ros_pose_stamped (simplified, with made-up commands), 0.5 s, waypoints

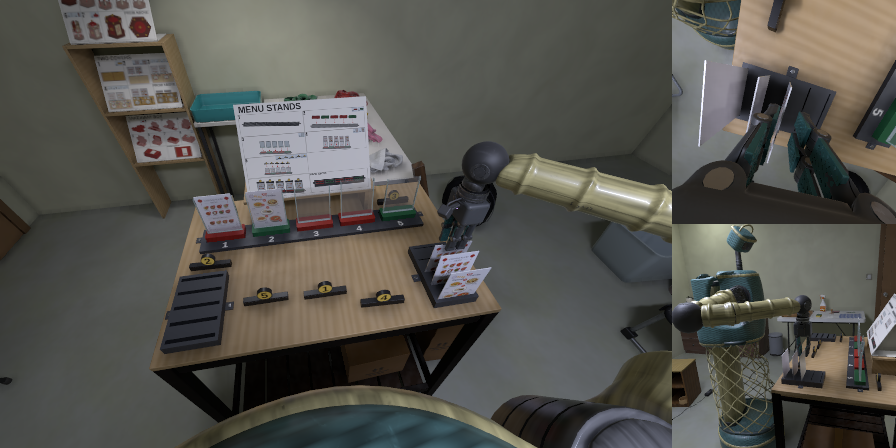R 506 -483 129, 0 0 -100, 99 -16 0, 23. Base. Head -19 44. Camera 128 -28 672, 68 -23 -69, -32 -95 0
pose: {position: {x: 0.5055, y: -0.4830, z: 0.1287}, orientation: {x: -0.760, y: -0.650, z: 0.002, w: 0.001}}
gripper: {position: 0.0235}
base: {forward: 0.0000, left: 0.0000, turn_left: 0.000}
head: {pan: -0.330, tilt: 0.767}

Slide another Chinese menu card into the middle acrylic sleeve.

pose: {position: {x: 0.5063, y: -0.4834, z: 0.1285}, orientation: {x: -0.760, y: -0.650, z: 0.002, w: 0.001}}
gripper: {position: 0.0005}
